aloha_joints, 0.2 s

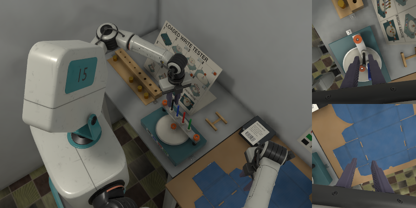R joints 123 53 -119 87 -71 89 -126, 497 -349 1040, 1 1 -100, -43 -90 -1, 40. L joints 104 26 -99 89 -77 87 -38, 486 103 994, 0 0 -100, 98 -18 0, 24. Torso joints 368. Base. Camera 41 -422 1997, 31 46 -83, 85 -53 2
[1.823, 0.455, -1.730, 1.561, -1.341, 1.525, -0.671, 0.19, 2.144, 0.926, -2.072, 1.513, -1.233, 1.558, -2.191, 0.31, 0.368, 0.000, 0.000, 0.000]

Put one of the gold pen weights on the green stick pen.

[1.839, 0.453, -1.719, 1.554, -1.327, 1.545, -0.675, 0.19, 2.145, 0.927, -2.072, 1.514, -1.233, 1.559, -2.192, 0.31, 0.368, 0.000, 0.000, 0.000]
